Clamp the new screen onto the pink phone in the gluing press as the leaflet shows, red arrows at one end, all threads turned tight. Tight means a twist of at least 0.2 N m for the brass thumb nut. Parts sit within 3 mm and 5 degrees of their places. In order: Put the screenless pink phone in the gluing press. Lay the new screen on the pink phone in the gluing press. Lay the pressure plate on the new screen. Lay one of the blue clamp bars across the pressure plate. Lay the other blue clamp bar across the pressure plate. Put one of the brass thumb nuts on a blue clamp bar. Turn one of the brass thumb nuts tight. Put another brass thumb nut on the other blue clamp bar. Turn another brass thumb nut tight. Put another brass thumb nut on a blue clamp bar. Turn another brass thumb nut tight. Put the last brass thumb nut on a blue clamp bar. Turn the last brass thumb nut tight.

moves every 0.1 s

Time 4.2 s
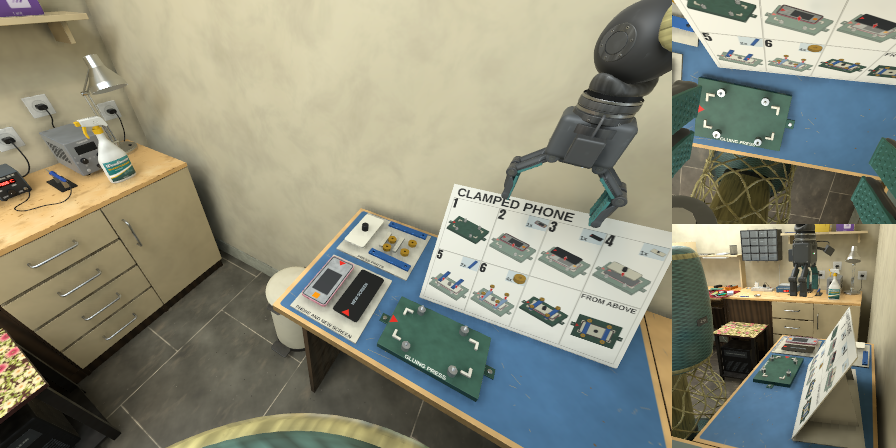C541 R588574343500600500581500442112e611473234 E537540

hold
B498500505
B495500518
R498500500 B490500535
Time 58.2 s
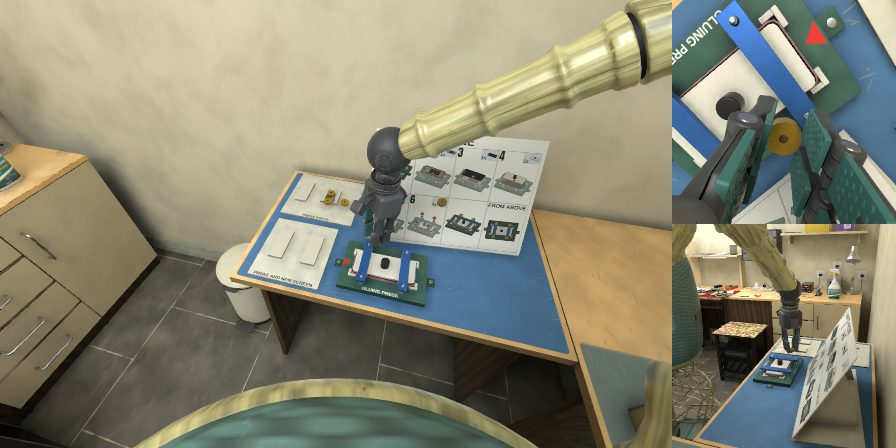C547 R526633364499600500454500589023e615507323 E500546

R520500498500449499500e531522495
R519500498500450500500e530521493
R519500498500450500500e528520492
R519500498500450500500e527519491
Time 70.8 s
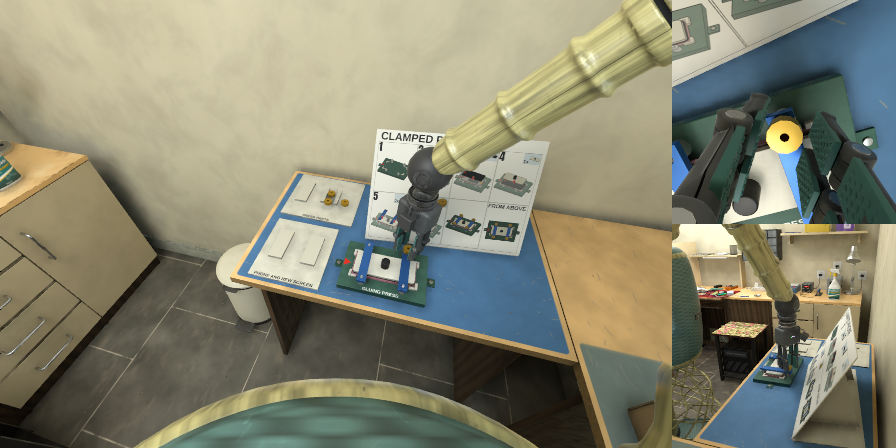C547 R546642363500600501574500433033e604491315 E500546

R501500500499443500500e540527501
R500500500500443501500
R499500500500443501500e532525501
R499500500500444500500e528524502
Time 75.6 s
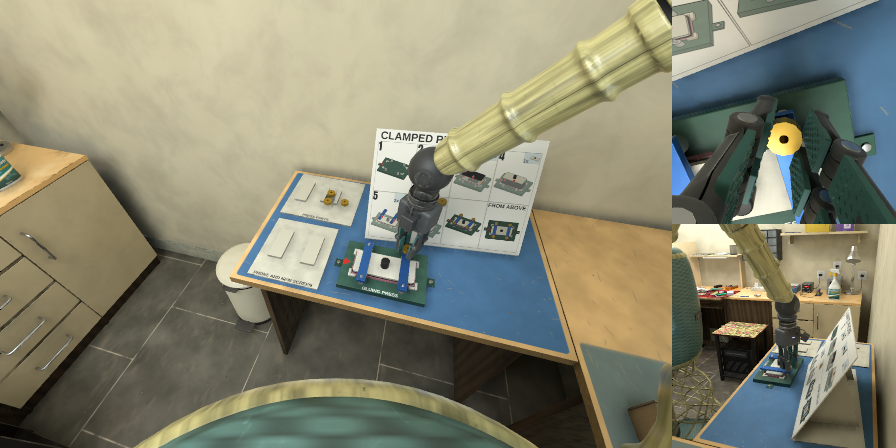C547 R546642363499600500563501422022e607493315 E500546

R500499499500557499500
R500499499500557499500e454477498
R500499499500558499500
R500499500500545499500e462486498
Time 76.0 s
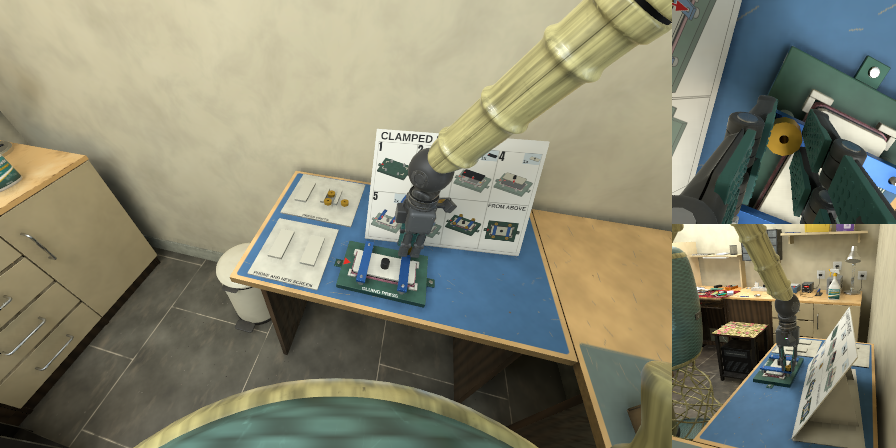C547 R546643363500600501484500401022e589484314 E500546

R500499500500522499500
hold
hold
R500500500500500500500
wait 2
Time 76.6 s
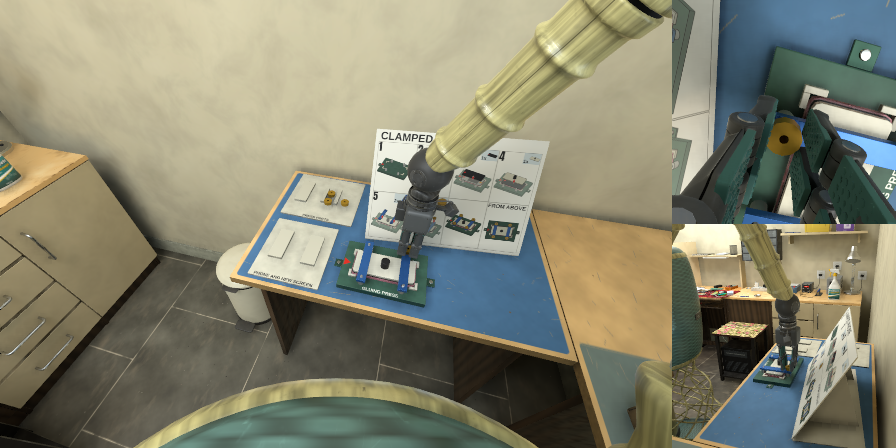C547 R546643363500600500473500404022e584482314 E500546

hold
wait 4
R500500500500496500511
R500500500500475500500
R500499499500454500500e538514501
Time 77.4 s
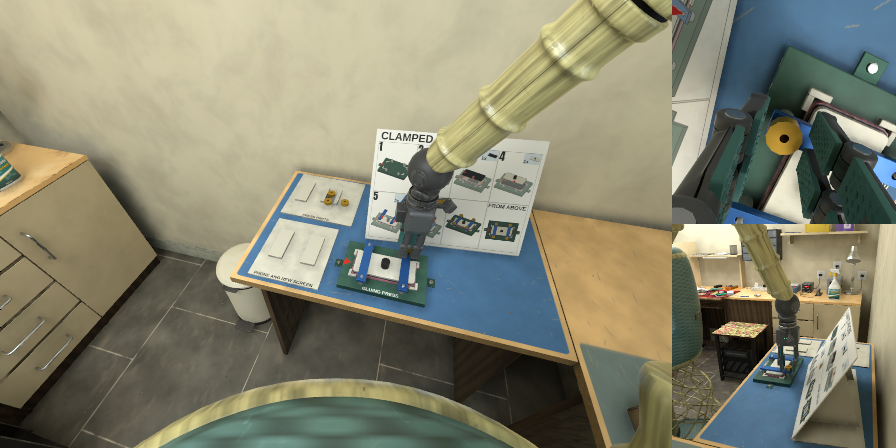C547 R546642363500600500498500400033e587483314 E500546

R501499499500444500500
R500500500500443500500e546523502
R499500500500443500500
R499500501500443500500e542526502
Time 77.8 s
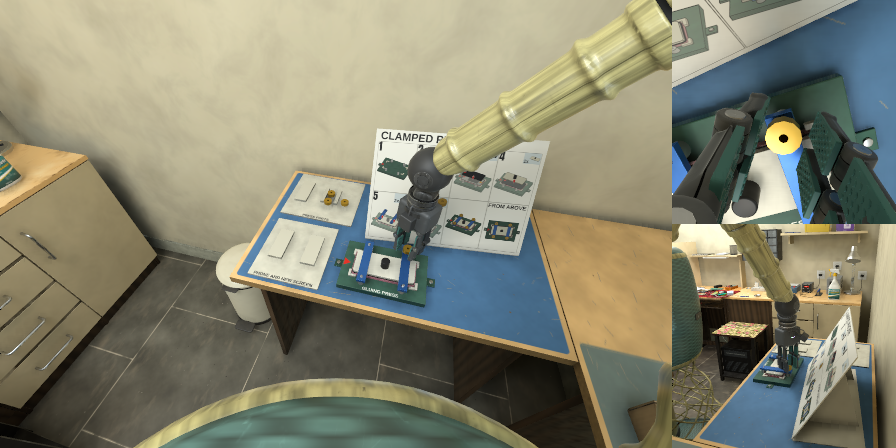C547 R546642363500600501574500433033e606492315 E500546

R500500500500443500500
R500500500500444500500e533526502
R499500500499445500500
R499500500499446500500e526524501
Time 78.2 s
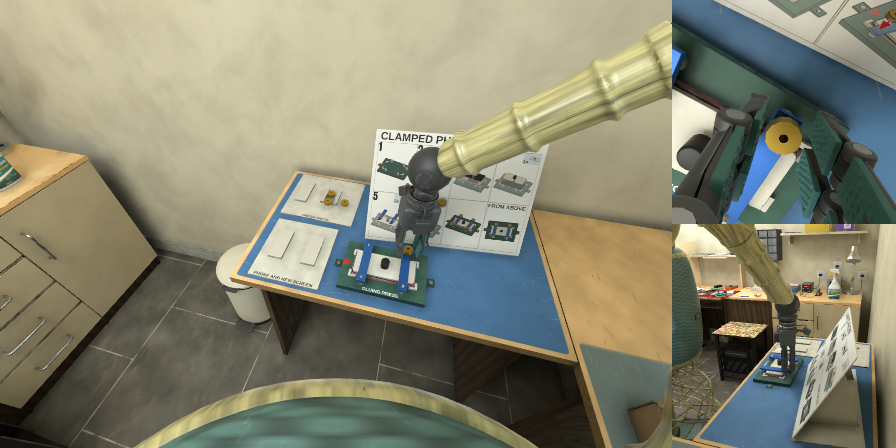C547 R546642363500600500600500510033e621503316 E500546

R500500500500447500500
R500500500500447501500e521520500
R499500499500447500500e519520501
R499500500500448500500
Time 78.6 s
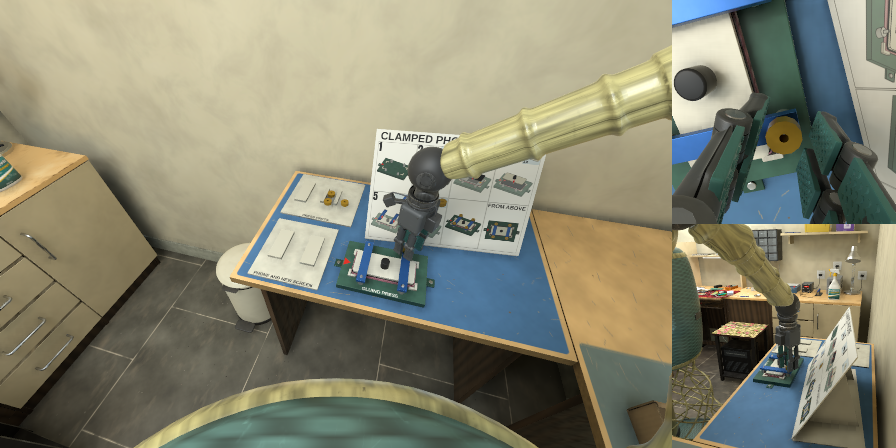C547 R546642363500600500563500578033e630512316 E500546

R500500500500448500500e514517500
R499500500500448500500
R500501499500447500500e512516501
R499500500500447500500
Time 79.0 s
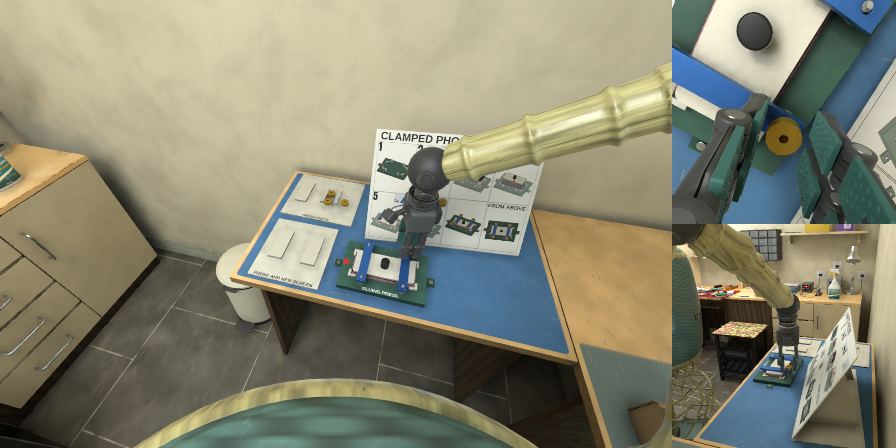C547 R546643363500600500489500599033e635519317 E500546

R500500500499448500500e510514500
R500499500499448500500
R500500500500448500500e510514500
R499500500500447501500
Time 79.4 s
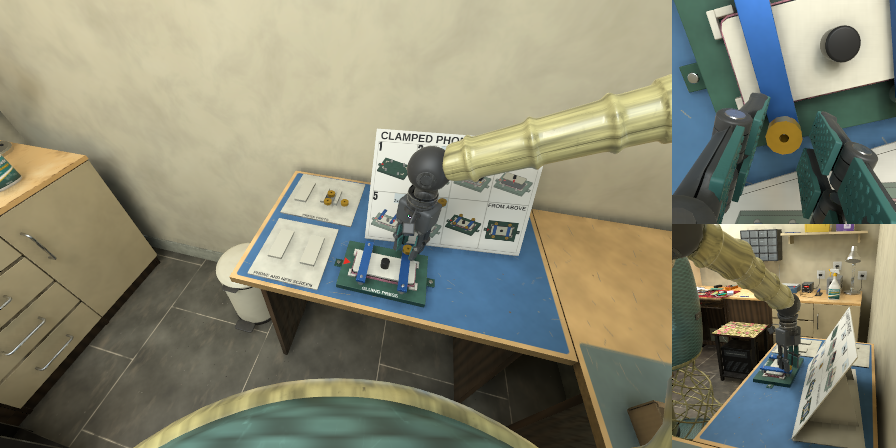C547 R546642363500600500422500563033e639524317 E500546

R500500499500447500500e508512500
R500500500500448500500
R499500500500448500500e506511500
R499500500500448500500
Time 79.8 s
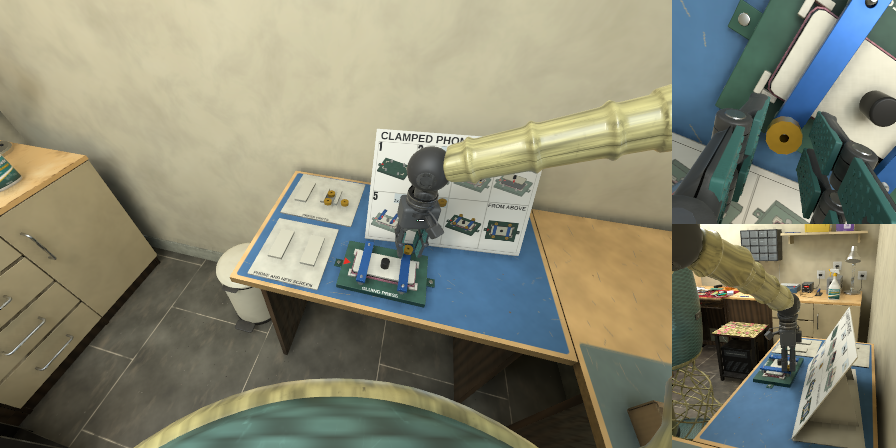C547 R546642363500600500401500489033e642529317 E500546

R500500499499448500500e506510500
R500499500499454500500
R500500500500474500500
R499500500500498500483
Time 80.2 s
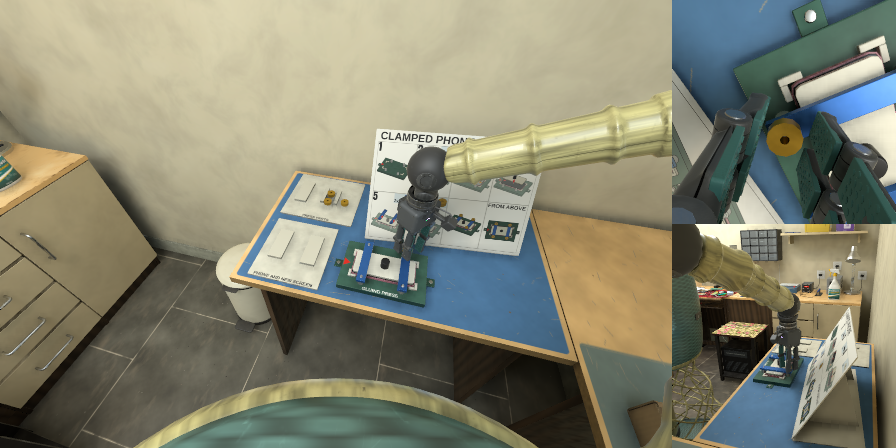C547 R546642363501600500419500442033e643532317 E500546

R499500500500525500500e499497500
R499500500501544500500
R500500500501552500500e496492499
R500500500500553500500
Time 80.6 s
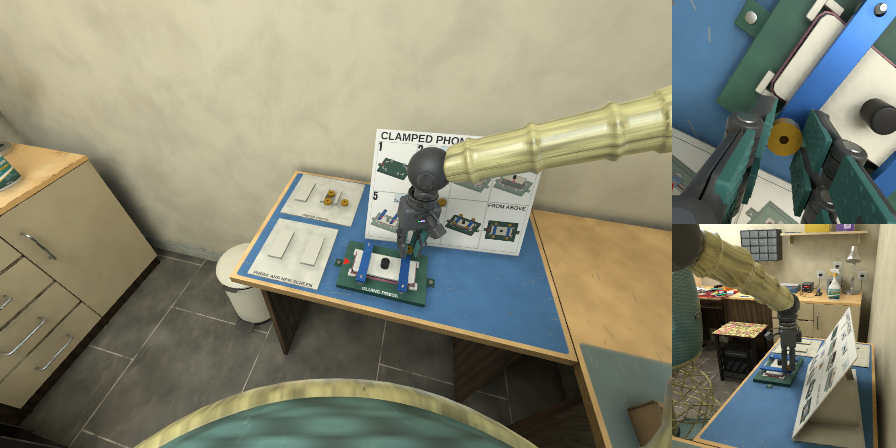C547 R546642363500600500400500501023e642529317 E500546

R500500500500552500500e495491500
R500500500500552500490
R500500500500552499500e494490500
R500500500500553499500
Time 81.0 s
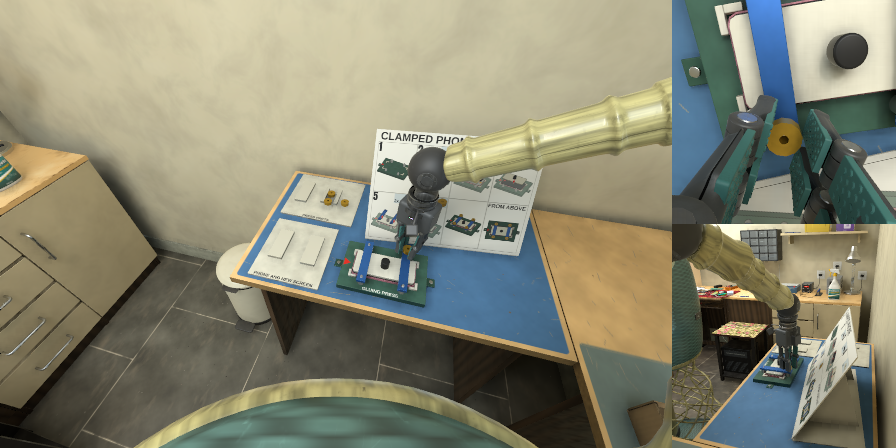C547 R546642363500600500430500571023e640525317 E500546

R500500500500553499500e492488500
R500500500500553499500
R500500500500552499500e490486500
R500500500500552499500
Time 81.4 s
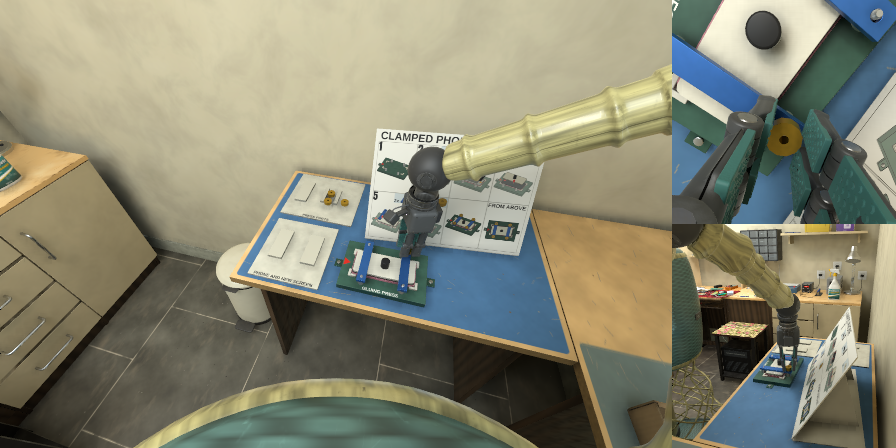C547 R546642363499600500501500600023e636520317 E500546

R500500500500553500500e489486500
R500500500500553500500
R500500500500552499500e487484500
R500500500500552499500
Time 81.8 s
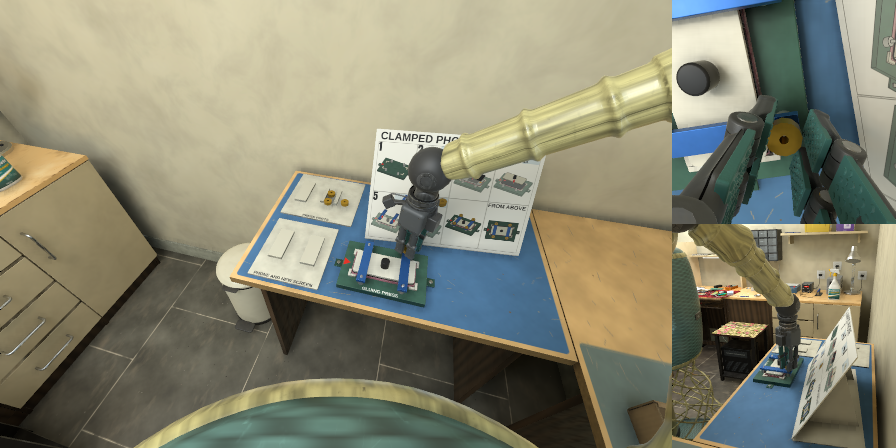C547 R546642363499600500571500570023e631513316 E500546

R500500500500552499500e484482500
R500500499500553500500
R500500499500555500500e479479499
R500499499500555499500e476478500
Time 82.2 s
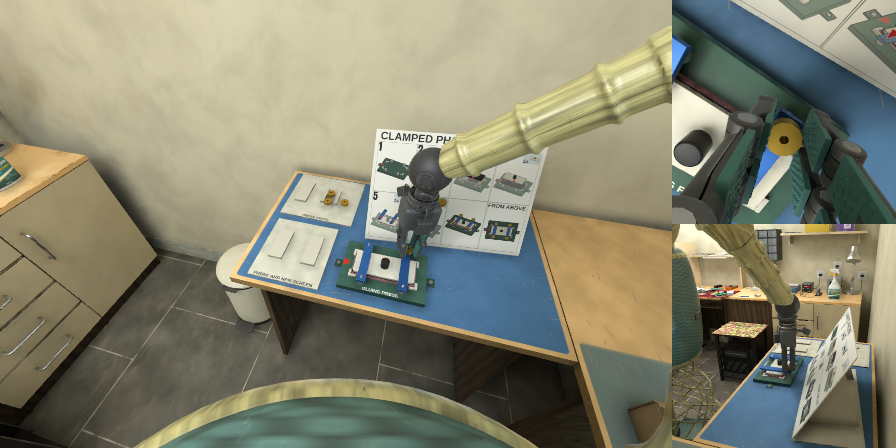C547 R546643363499600501600501497023e623505316 E500546

R500499499500555499500
R500499499500555499500e469476499
R500499499500556499500
R500499499499558499500e461475499
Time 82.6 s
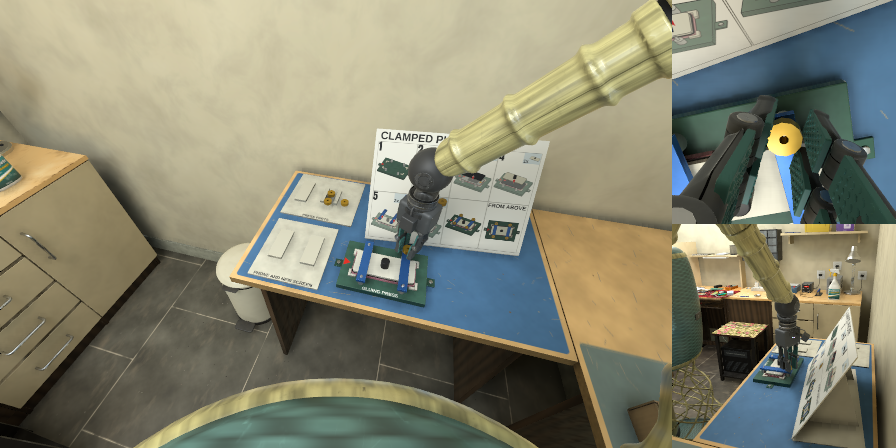C547 R546643363499600501565501424023e610495315 E500546

R500499499499558499500e458476499
R500499499500558499500e455476499
R500499499500557499500
R500499499500546499500e460483498
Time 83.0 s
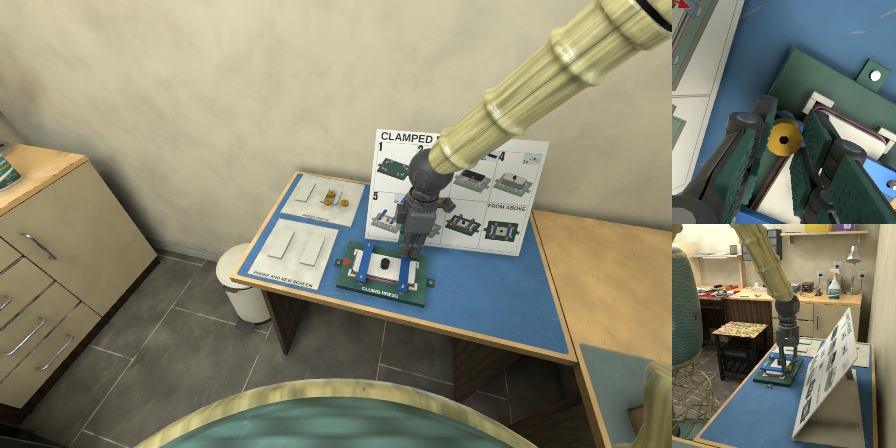C547 R546643363500600500486500401023e592485315 E500546

R500499499500525499500
hold
hold
R500500500500500500500
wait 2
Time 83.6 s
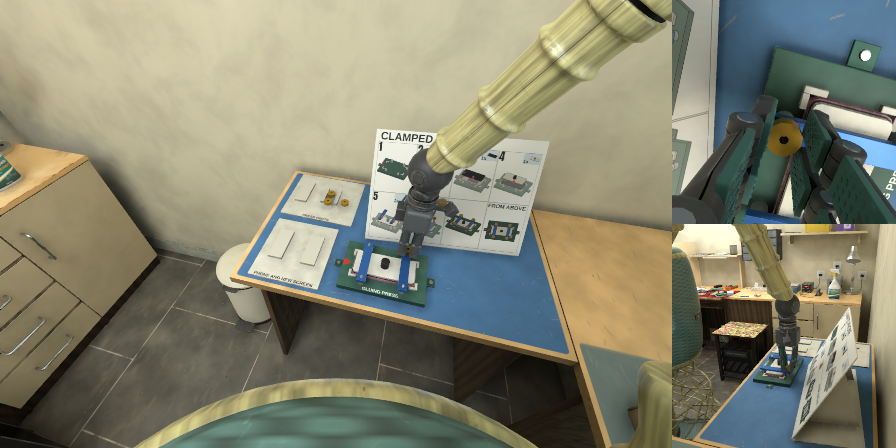C547 R546643363500600500472500404023e587483314 E500546

hold
R500499499500475500510e520508501
R499499499500451500500e539516502
R500499499500442500500e547522502
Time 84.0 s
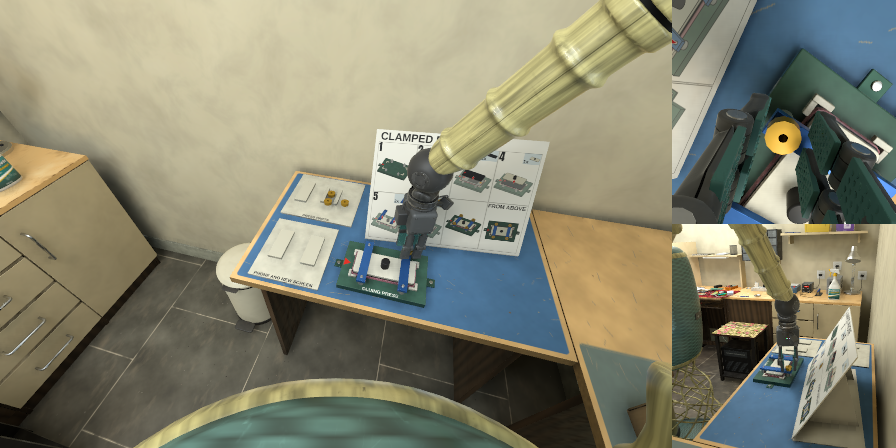C547 R546643363500600501518500402033e594486315 E500546

R500500500500442500500
R499501501499442500500e543526502
R499500500499442500500e541528502
R500500500500443501500
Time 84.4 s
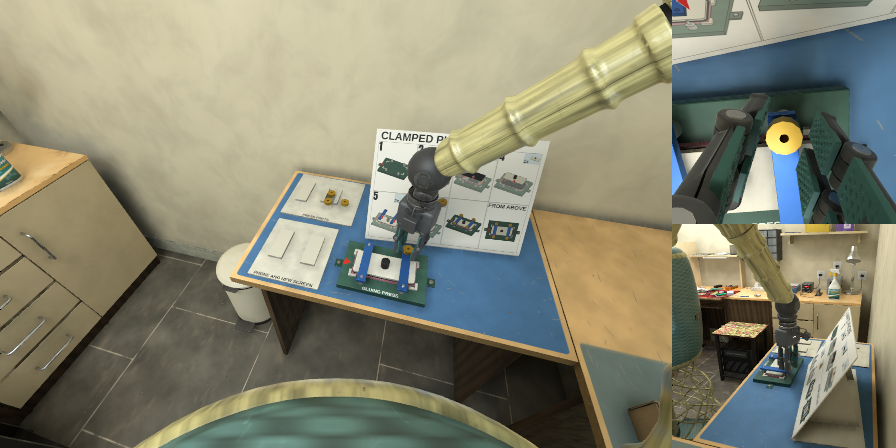C547 R546642363500600500587500450033e613497316 E500546

R500500500500445501500e531524501
R499500500500445500500e528524501
R499500500500445500500e524523501
R500500500500446500500
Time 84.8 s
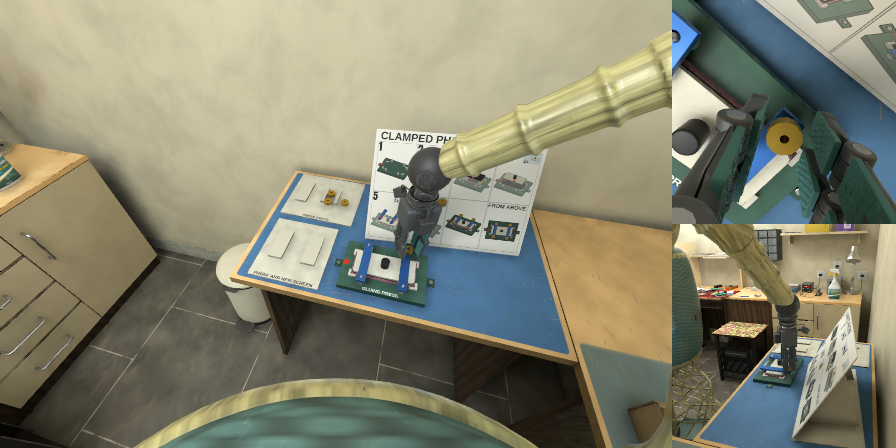C547 R546642363500600500595500530033e625507316 E500546

R500500500500447500500e518519501
R499500500500448500500
R500501499500448500500e516519501
R500500500500447500500
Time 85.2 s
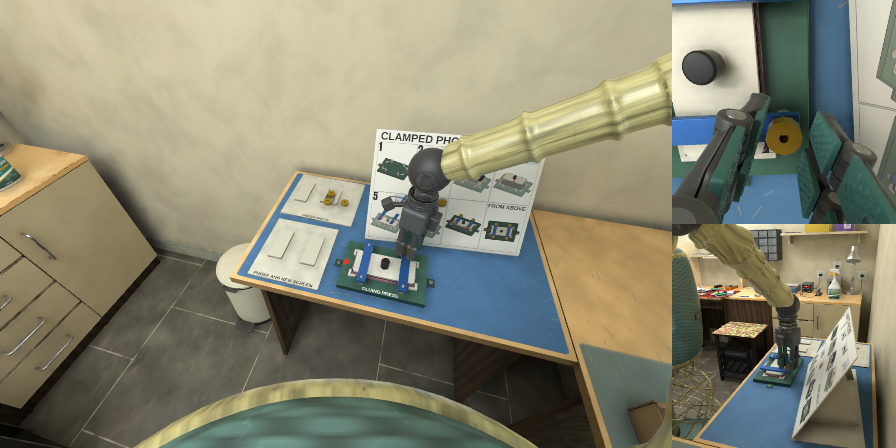C547 R546643363500600500547500588033e632515316 E500546

R499500500500447500500e513517500
R499500500500448500500
R500500499499448500500e511514500
R500499500500448500500
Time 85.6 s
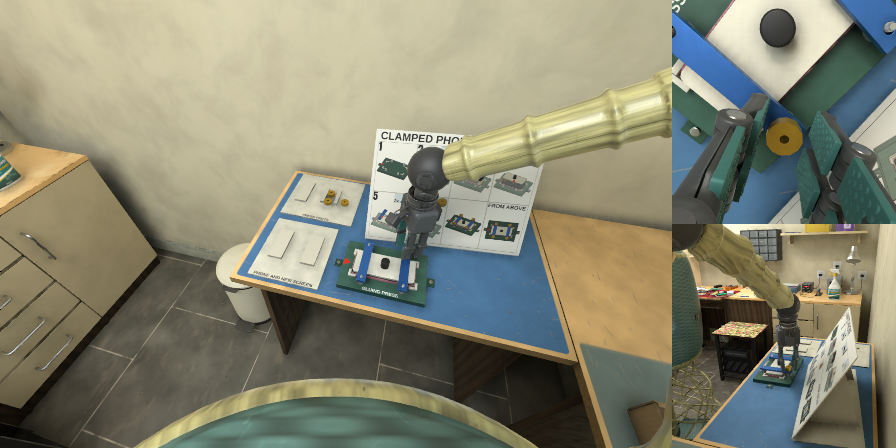C547 R546643363500600500470500595033e637521317 E500546

R500500500500448500500e509513500
R499500500500447500500
R500500500499447500500e509513500
R499499500500448500500
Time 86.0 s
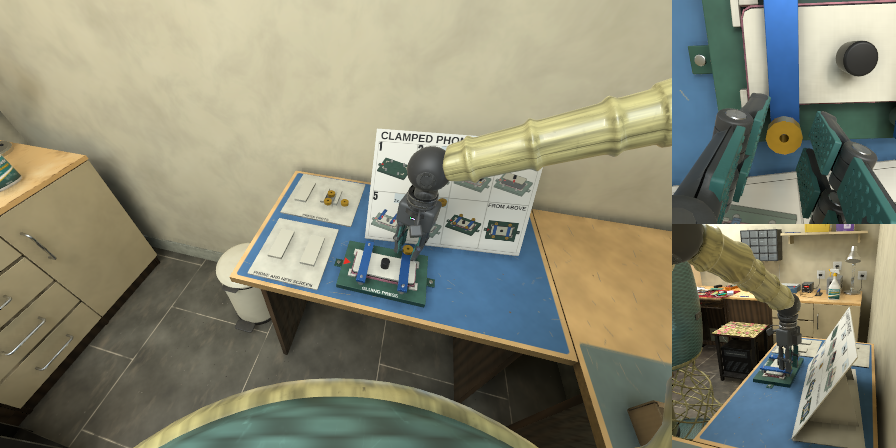C547 R546642363500600500411500546033e640526317 E500546

R500501499500448500500e507511500
R499500500500448500500
R499500500499448500500e507510500
R500500500499447500500
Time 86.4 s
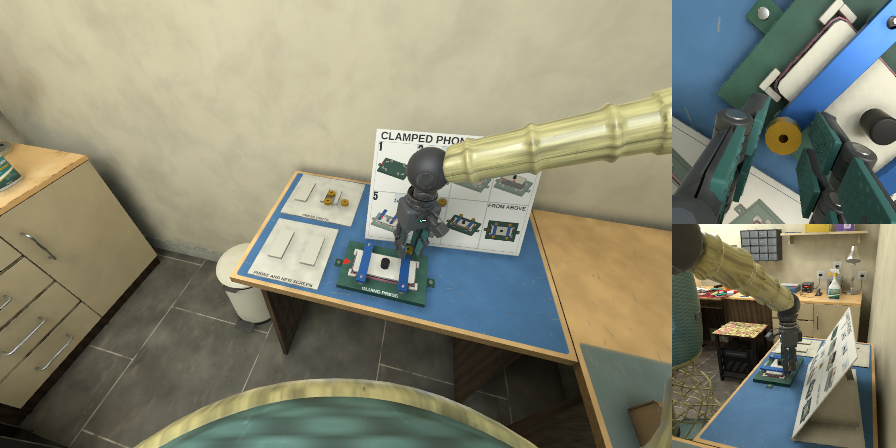C547 R546643363501600500405500470033e642531317 E500546

R500500500500454500500
R499499500500474501500
R499500500500498500484e502503500
R500500500500525500500e500499500
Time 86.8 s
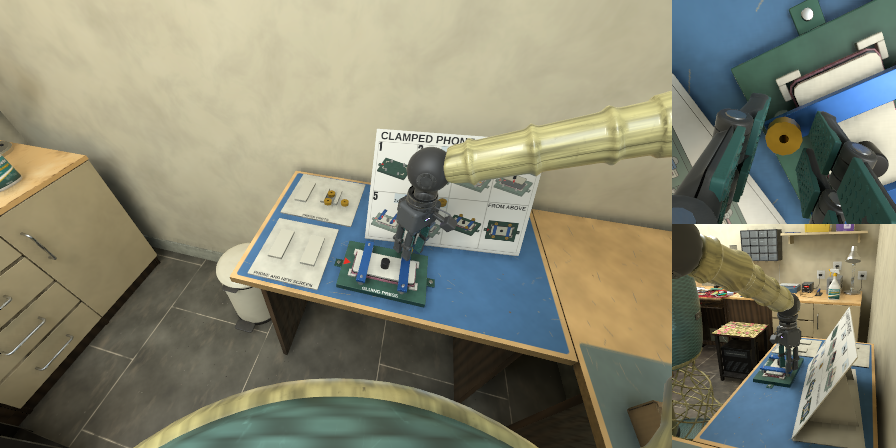C547 R546643363500600500415500447028e643532317 E500546

R500500500500544500500
R500499500500552500500e494491500
R500499500500553499500e495492500
R500499500500552499491
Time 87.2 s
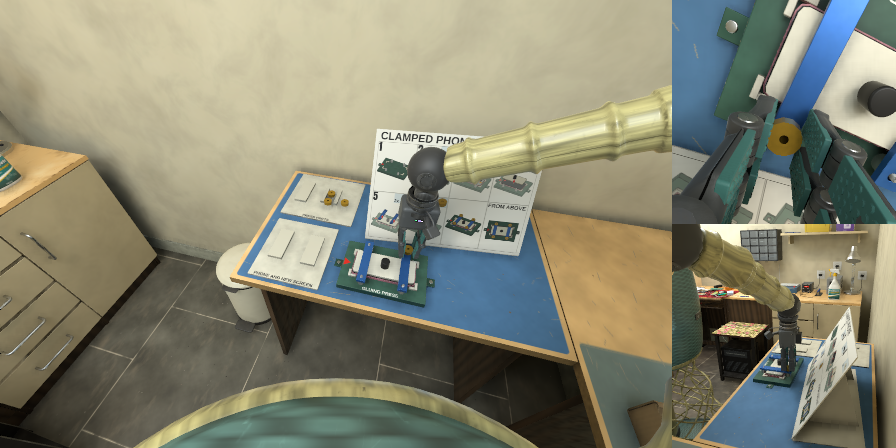C547 R546643363500600499402500521022e642529317 E500546

R500499500501552499500e494490500
R500499500501553499500
R500499500500553500500e493488499
R500499500500552500500e493488499
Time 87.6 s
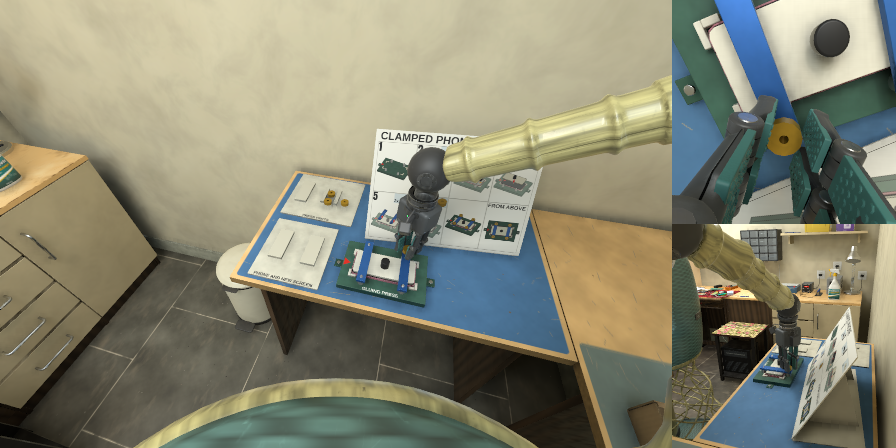C547 R546643363499600499445500584022e639525317 E500546

R500499500500552499500e492488500
R500499500500553499500
R500499500500553499500e490486500
R500499500500553499500
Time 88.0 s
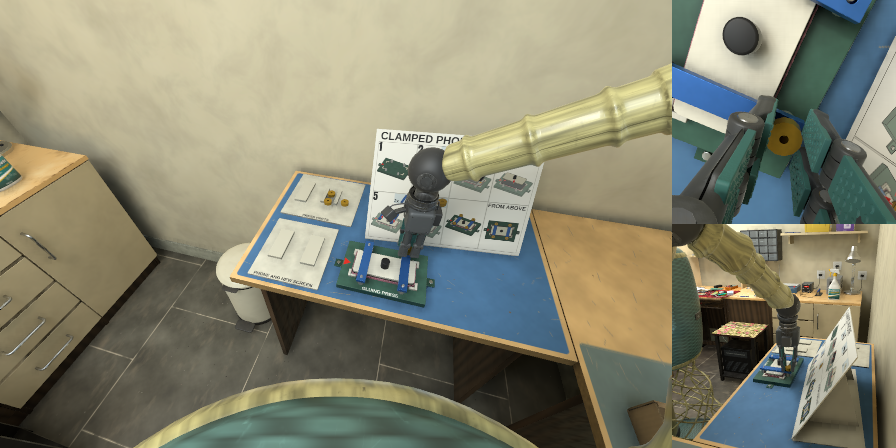C547 R546643363499600500521500598022e635519317 E500546

R500499500500553500500e488485500
R500499500500552499500e488485500
R500499500500552499500
R500499500500553499500e484482499
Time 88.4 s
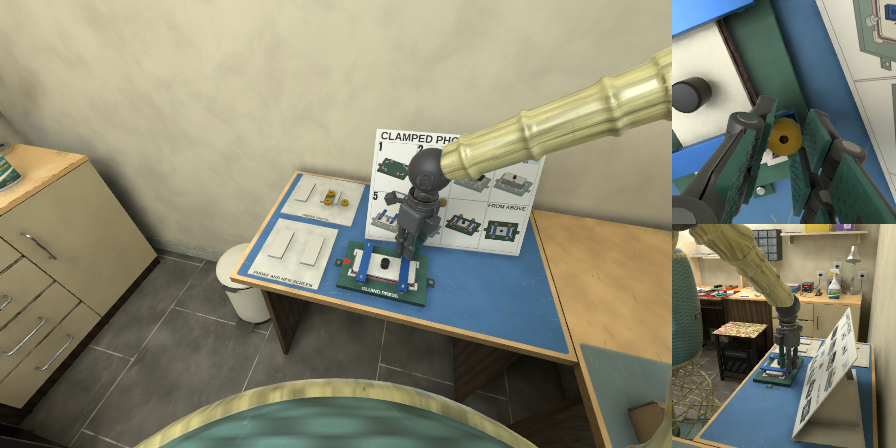C547 R546643363499600500584501555022e630513317 E500546

R500499500500553499500
R500499500500554500500e480479499
R500500500500487500500e506506500
hold
